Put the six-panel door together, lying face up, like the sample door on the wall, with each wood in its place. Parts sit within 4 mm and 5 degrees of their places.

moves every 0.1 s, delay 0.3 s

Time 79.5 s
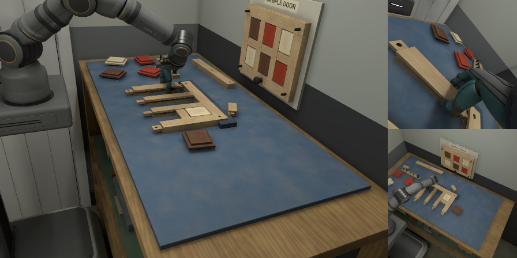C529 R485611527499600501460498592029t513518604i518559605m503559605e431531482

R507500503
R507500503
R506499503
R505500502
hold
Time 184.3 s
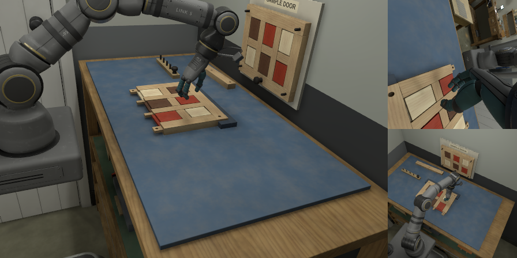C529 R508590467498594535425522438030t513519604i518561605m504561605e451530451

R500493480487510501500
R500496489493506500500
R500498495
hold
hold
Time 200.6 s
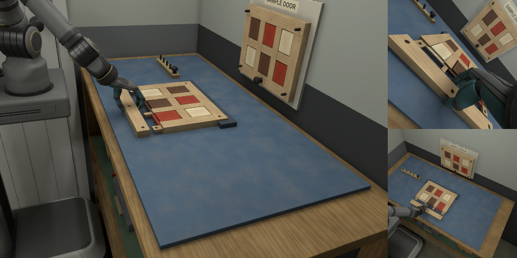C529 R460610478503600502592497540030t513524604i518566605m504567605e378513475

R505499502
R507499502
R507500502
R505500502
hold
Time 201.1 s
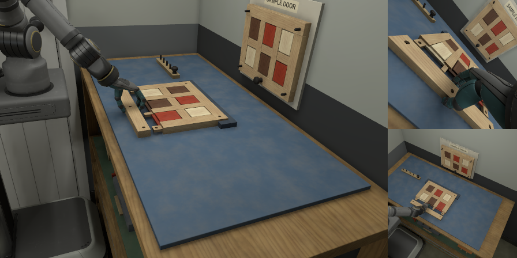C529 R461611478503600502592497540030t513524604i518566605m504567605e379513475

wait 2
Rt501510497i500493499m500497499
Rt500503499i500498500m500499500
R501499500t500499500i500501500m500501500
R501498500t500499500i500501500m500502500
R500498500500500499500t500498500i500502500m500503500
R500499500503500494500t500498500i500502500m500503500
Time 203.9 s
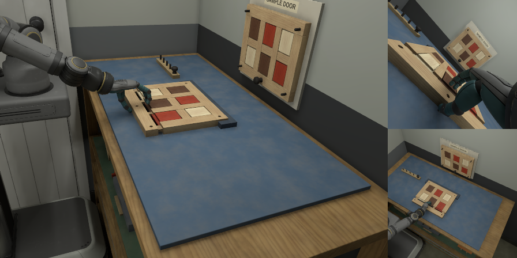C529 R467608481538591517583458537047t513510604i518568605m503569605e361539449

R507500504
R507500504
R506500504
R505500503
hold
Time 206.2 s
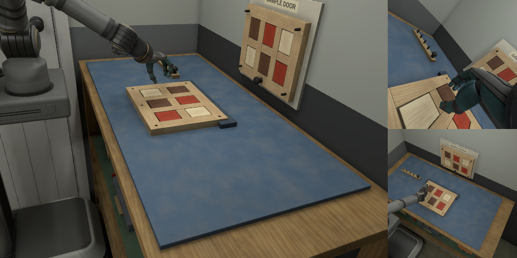C529 R482596514516597519563476574038t513515604i518565605m503565605e394520470

R505503580489473503500
R503503570490476502500
R501502555493482501500
R500501539495487501500
R500500523497493500500
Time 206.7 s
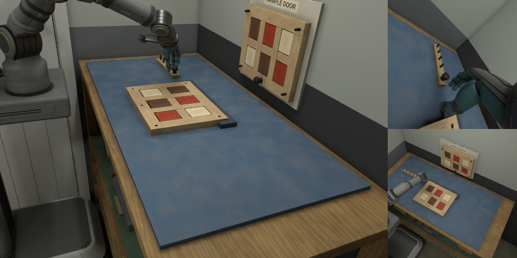C529 R488597543503600509532491594038t512514604i518565605m503565605e416525488

hold
hold
hold
hold
R501509501t500503500i500497500m500497500
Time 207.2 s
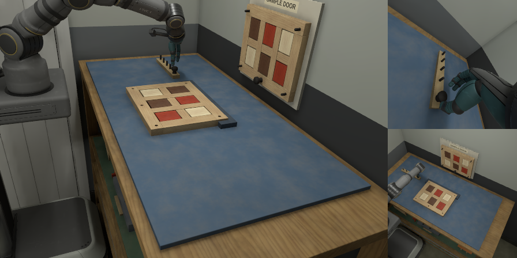C529 R489598562500600500512500599038t512514604i518565605m503565605e424530498

R501518501500499500500t500505500i500495500m500495500
R501522501m500495500
R500519501t500504500i500495500m500495500
Rt500504500i500495500m500495500
Rt500504500i500495500m500495500
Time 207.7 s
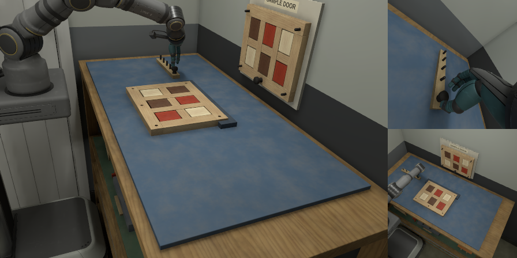C529 R490601562500600500511500599032t513517604i518561605m504561605e425531499

R500502500t500504500i500495500m500495500
Rt500504500i500495500m500494500
Rt500502500i500499500m500499500
Rt501506499i500497499m500499499
Rt501511497i499495498m500498498
Rt501512497m500497498
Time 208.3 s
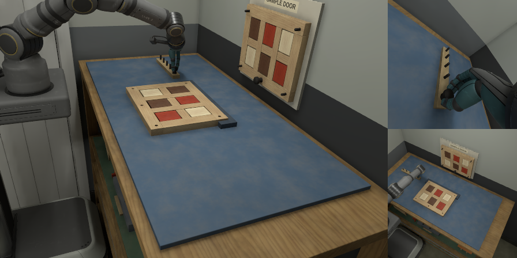C529 R490605563500600500510500599021t513521605i518555606m503554606e426533499

Rt501512497i499493498m500495498
hold
R500493500t500511497
R500481499
R498471492
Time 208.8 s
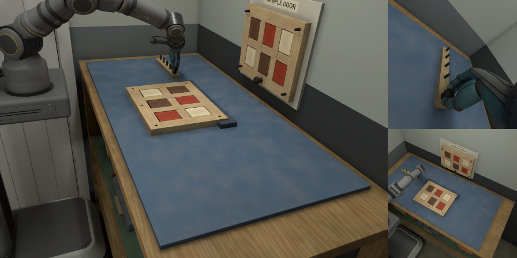C529 R490605563500600500510500599020t513523604i517555605m503555605e426533499

R496466478
R492471459
R488482441
R485492429
R484498423
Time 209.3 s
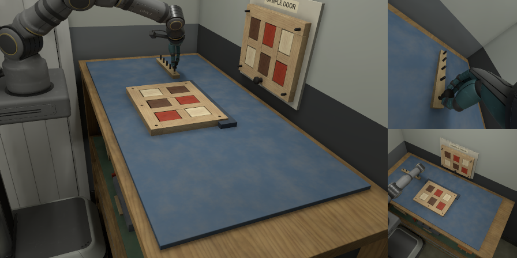C529 R489598561500600500510500599020t513522604i517554605m503555605e423530498

R484500422
R483500421
R483501421
R483501421
R484501421
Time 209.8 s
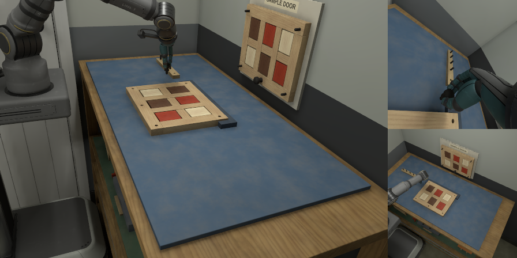C529 R483594534500600500510500599020t513522604i517554605m503554605e412523485

R484500422
R485500426
R486500433
R489503447
R492508463
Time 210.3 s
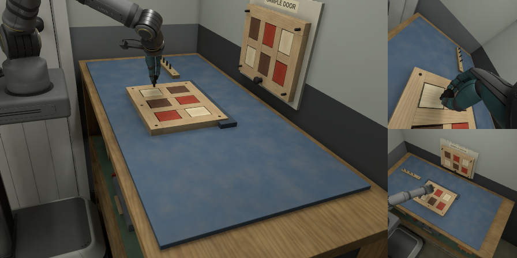C529 R475594503500600500510500599020t513522604i517554605m503554605e402520476

R496510479
R498507490
hold
hold
hold
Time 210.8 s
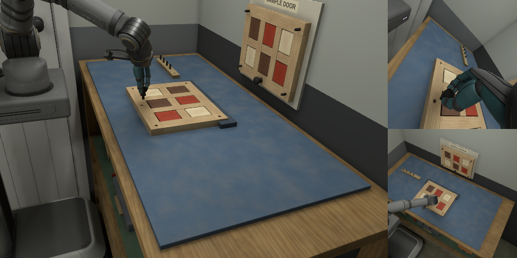C529 R470596483500600500510500599020t513522604i517554605m503554605e398522470

hold
R500504502501500501500
R499507503
R499509502
R500508501
R500506501
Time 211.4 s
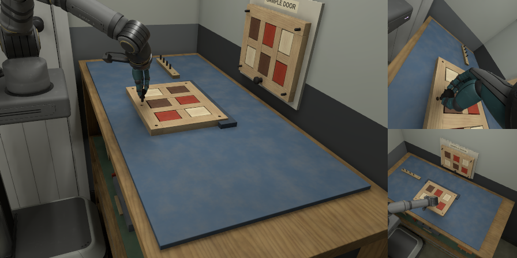C529 R470597482500600500510500599020t513522604i517554605m503554605e399522470

R500505501
R500504501
hold
R501502500
hold
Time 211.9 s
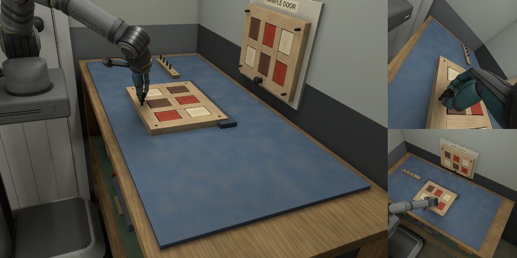C529 R469600482499600501510499599020t513522604i517554605m503554605e399523469

hold
Rt499511497i500493498
hold
hold
R500499500
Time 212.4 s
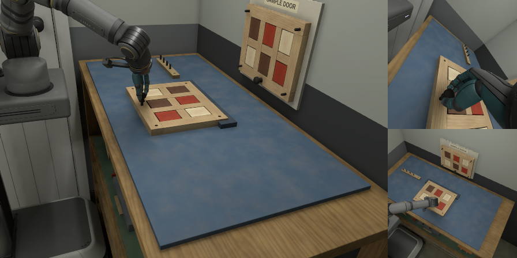C529 R469600482499600501510499599020t513522604i517554605m503554605e399523469

R500496501
R500495501
hold
hold
hold
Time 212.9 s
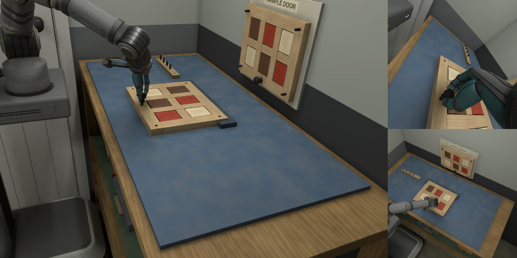C529 R469600482499600501510499599020t511522604i518554605m503555605e399523469

Rt502511497
hold
R501500500
hold
R501500501
R501502501
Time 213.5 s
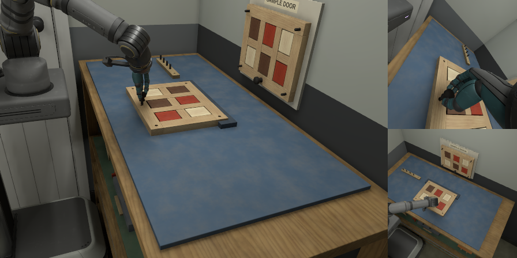C529 R469599483499600501510499599020t512522604i518554605m503555605e399523469

R501503501
hold
R500503500
hold
hold
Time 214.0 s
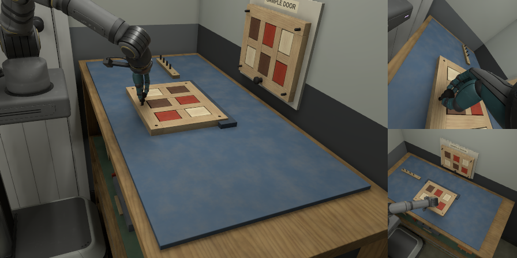C529 R470600483499600501510499599020t512522604i518554605m503555605e400523469

hold
R501499500
R501497500
hold
hold
hold
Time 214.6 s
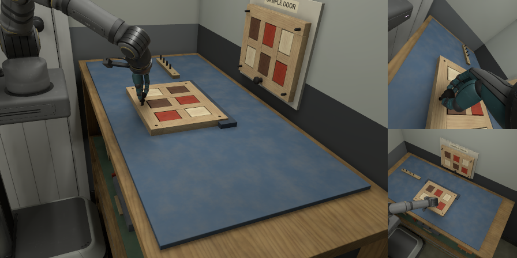C529 R469600483499600501510499599019t512522604i518554605m503554605e400523469

hold
R499499500
R499500499
R499501499
R499502500
R500503500
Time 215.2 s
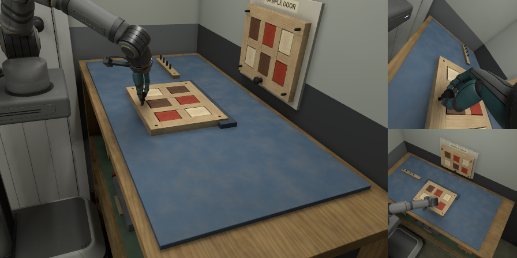C529 R470599483499600501510499599020t512522604i518554605m503554605e399523469

R500503500
R500502500500501500500
hold
hold
hold
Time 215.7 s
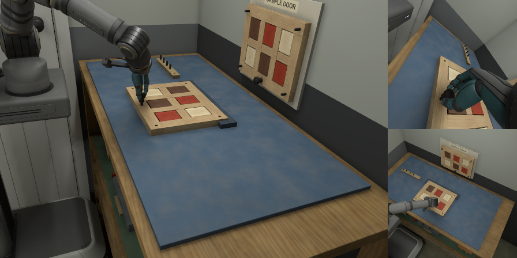C529 R469600482499600501510499599020t512522604i518554605m503554605e399523469

R501503500
R501506500
R501508501
R500507501
R500506501t502512497m500496499
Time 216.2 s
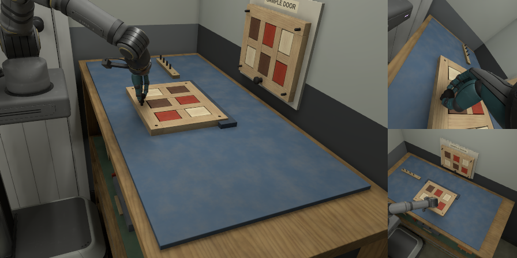C529 R469601482499600501511499599020t512522604i518554605m503554605e399523469

hold
hold
R500501500
hold
hold
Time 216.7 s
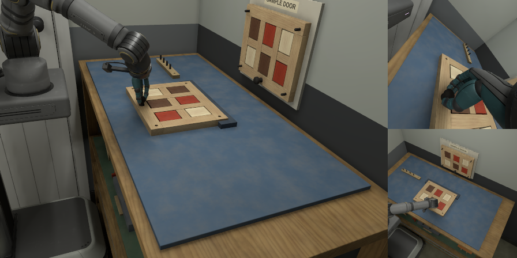C529 R469603482499600501511499599020t512522604i518554605m503554605e400524468

Rt501506499i500497499m500498499
R500499500t500499500i500499500m500499500
Ri500501500m500501500
Rt500498500i500502500m500502500
R501499500t500498500i500502500m500503500
R501497500t500497500i500503500m500503500
R501490501t500494500i500508500m500508500
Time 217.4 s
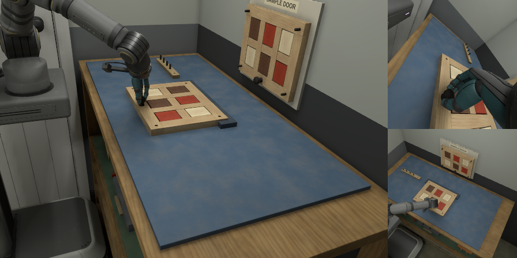C529 R469603482499600501511499599022t512520604i518555605m503555605e400524468

R500483501
R500479501m501505500
R500480500t501499500
R501486500
hold
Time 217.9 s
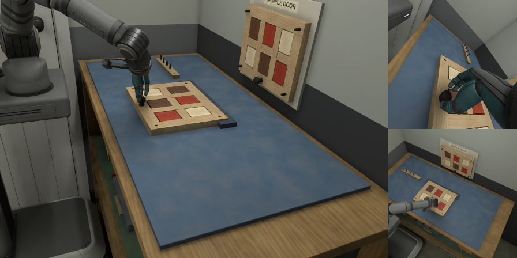C529 R469600482499600501511499599036t512515604i518563605m503563605e399523469

hold
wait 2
Rt500499500i500502500
Rt500494501i499508501m500492496
Rt500485501i497516501m500480483
Rt500479500i496519500m501474467
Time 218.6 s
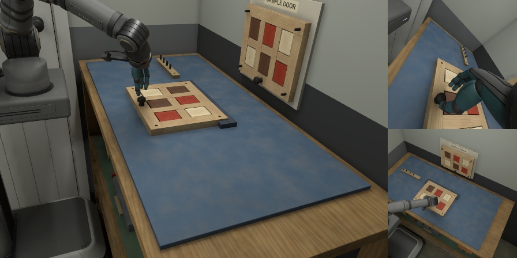C529 R469596482499600501511499599037t513514604i518564605m504564605e398522470

Rt500481498i496517497m502482464
Rt500488498m501492474
Rm500498490
Rm500499496
Ri500501500
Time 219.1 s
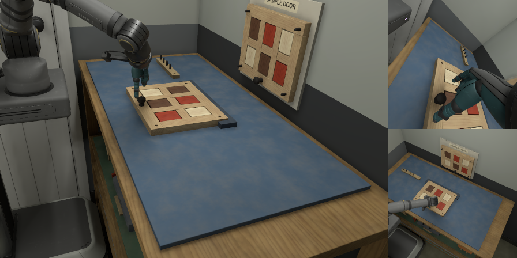C529 R469596482499600501511499599056t513493604i514586605m505537570e398522470

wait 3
R502500514t500509501i500489502
R504500530t500514501i500484502
R507500552t500515501i500484501
R510500568t500512500i500488500
R511500579t500512500i500489500
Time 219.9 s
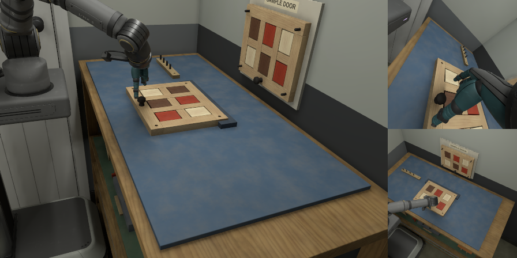C529 R469596482499600501511499599060t513490603i513589604m505536563e398522470

R511500584t500513500i500488500
R511500586t500512500i500489500
R511500586t500509500i500494500
R511500585t500499500
R511500585t500503499i500493499m500500498
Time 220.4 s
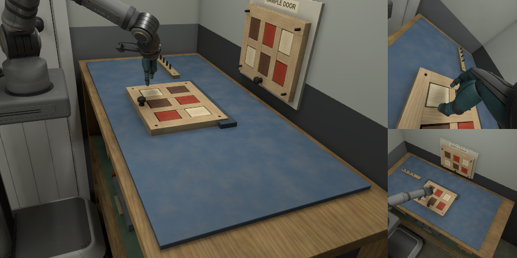C529 R474596508499600501511500599026t513512605i513565606m505536563e402519478

R512501585500500499500t500500499i500499500m500501500
R512501585t500505499i500496499m500500499
R512500584t500501500i500501500m500500501
R510501580t500501500i500498499
R509506565t500504500i500495499m500500499
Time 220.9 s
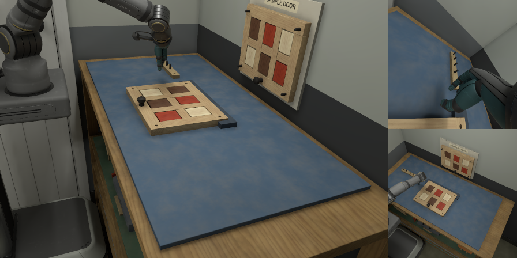C529 R479596542499600500511500599014t513520604i513556605m505536562e412521488

R506512548t501508499i501490498m500500497
R504516527t501509498
R503517513t499497500i499506501m500500501
R501513504t499494501i499509502
hold
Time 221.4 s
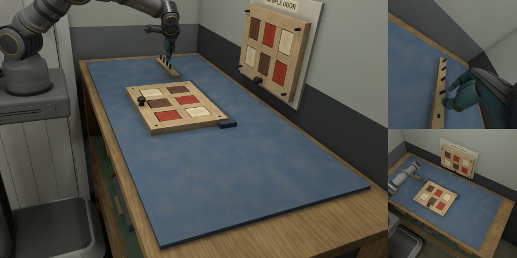C529 R484598571499600500511500599008t513524604i513551604m505536561e423528503

hold
hold
hold
hold
R501507500t500503500i500497500
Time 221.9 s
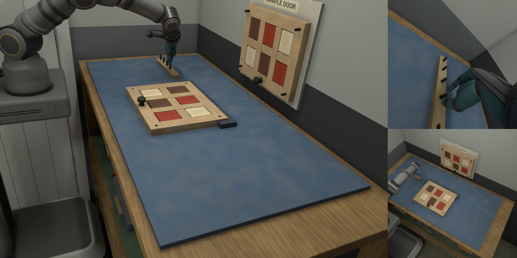C529 R485602574500600500511500599013t513521604i513557605m505536562e425531505

R501514500t500505500i500495500
R501514500i500495500
R501509500t500504500i500495500
Rt500503500i500495500
Rt500503500i501495500
Rt500504500i501494500
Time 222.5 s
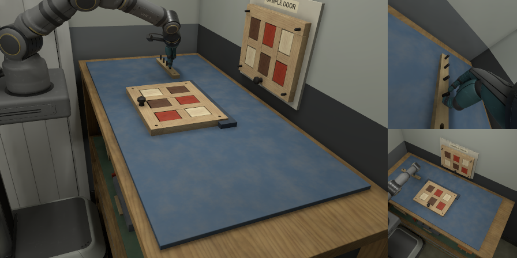C529 R485606575500600500511500599007t513525604i513553605m505536562e426532505

Rt500504500i501494500
Rt500504500i501494499
Rt500502499i500496498
Rt501504499i501495498m500500498
Rt501504498m500500497
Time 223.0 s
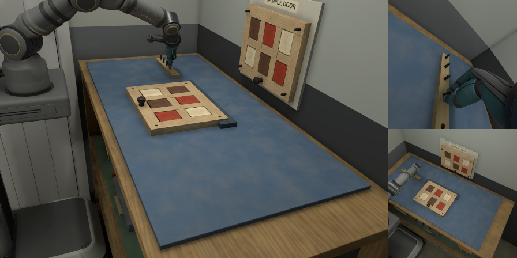C529 R485606575500600500511500599000t513529605i514546606m505536562e426533505

R500493500t501507498i501494498
R500482499m500500497
R504471492500503500500t500506499i501493498
R510467479500508500500m500500498
R518471462500514500500m500501498
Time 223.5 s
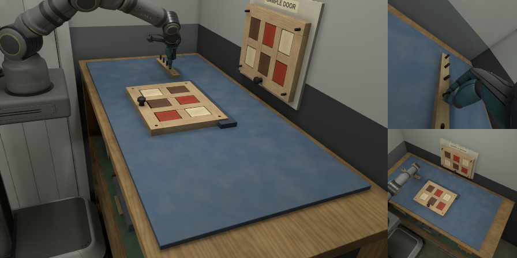C529 R485606575500600500511500599000t513529604i514546606m505536559e426533505

R526482446499520500500
R531492435500524500500
R534498429500526500500
R533500431500525500500
R530500437500523500500
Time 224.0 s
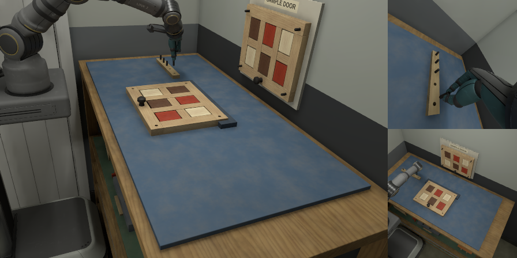C529 R491595562500600500526500596000t513529605i514545606m505537556e421527501

R524502450499519500500
R517506465499513500500
R509508480500508500500
R504507490
hold
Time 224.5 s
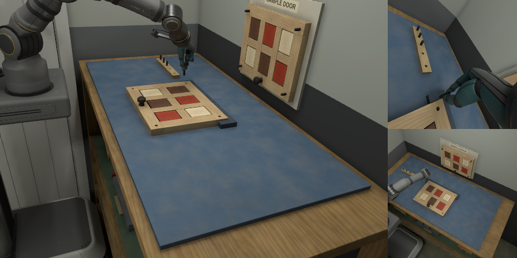C529 R501595539500600500553500585000t513529605i514545606m505537556e418525494

hold
hold
R500503500501500499500
R500506500502500498500t502506498
R500508500
R500508500
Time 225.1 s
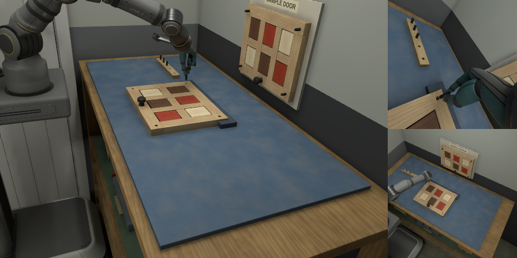C529 R503598533500600500559500581000t513529605i514545606m505537556e418526492

R500507499
R500506500
R501506500
R501505500
hold
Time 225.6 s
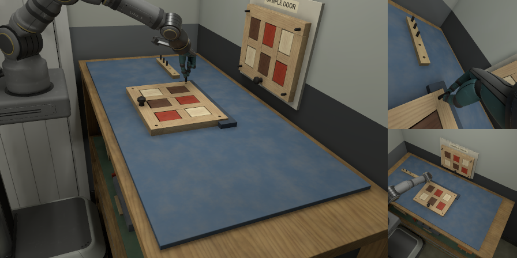C529 R503600534502600502559497581000t514529604i514545606m505537556e419526491

hold
hold
R500502500t500504499i500495499
Rt500502500i500498500
Rt500499500i500501500
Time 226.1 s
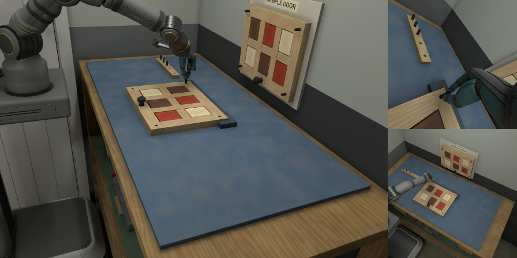C529 R503602534502600502559497580000t514530604i514545606m505537556e419527491

R500499500t500498500
R500494500t500498500i500502500
R500488500t500498500i500504500
R500485500t500495499i499512500m500500501
R500486499t500493499i499514499m500499503
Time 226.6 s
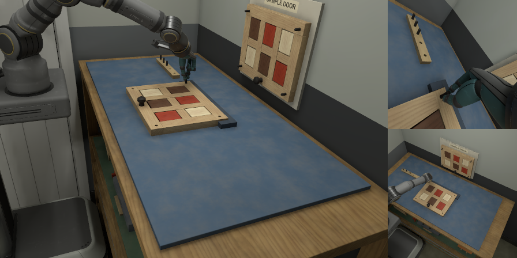C529 R503602534502600502559497580001t513528605i514545606m505537556e419527491

R497491495503500498500t500495500i499510499m500499504
R494496491506500496500t499499500i499505499m500500504
R492499489508500495500t500501500m500499503
R492500489507500495500m500500502
R495500493505500497500i500499500
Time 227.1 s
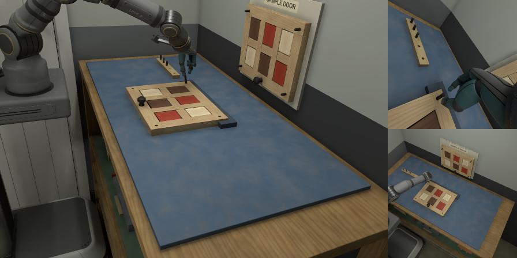C529 R503598533502600503559497580012t513521604i513556605m505537559e418525491

hold
R499500499m500500501
hold
hold
R503504504497500502500i500501500
